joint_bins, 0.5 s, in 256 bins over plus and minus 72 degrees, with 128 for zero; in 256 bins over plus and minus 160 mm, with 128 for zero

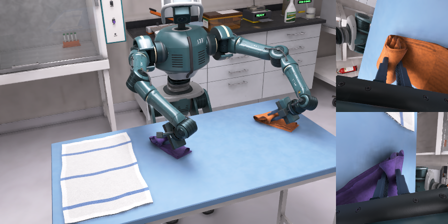R joints 89 18 -121 53 -60 115 -77, 439 -239 872, -75 -24 -62, -59 -19 79, 18. L joints 87 34 -119 49 -43 110 -58, 440 292 874, -73 -30 -62, 57 23 -79, 18. Torso joints 367. Base. Camera 1661 -567 1648, -86 25 -45, 30 95 -5

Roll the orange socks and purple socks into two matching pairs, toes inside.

132 131 129 133 128 128 130 110 132 131 129 134 127 127 132 115 128 128 128 128
